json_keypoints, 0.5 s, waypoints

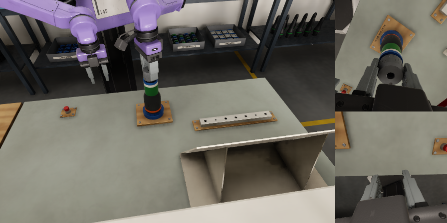R 410 -210 137, 0 0 -100, -25 -97 0, 42. L 571 -72 203, 0 0 -100, 100 -4 0, 45. Base. Camera 1082 -317 601, -59 36 -72, 53 85 -2
{"right": {"points": [410.0, -209.7, 256.8, 417.9, -180.0, 136.7, 402.2, -240.0, 136.9]}, "left": {"points": [570.5, -72.1, 323.3, 603.1, -73.7, 203.3, 538.2, -71.2, 203.3]}, "base": [0.0, 0.0, 0.000]}

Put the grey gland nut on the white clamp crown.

{"right": {"points": [410.5, -209.5, 257.2, 418.3, -179.8, 137.1, 402.6, -239.7, 137.3]}, "left": {"points": [570.7, -72.4, 322.4, 610.3, -73.9, 202.4, 531.1, -71.6, 202.4]}}
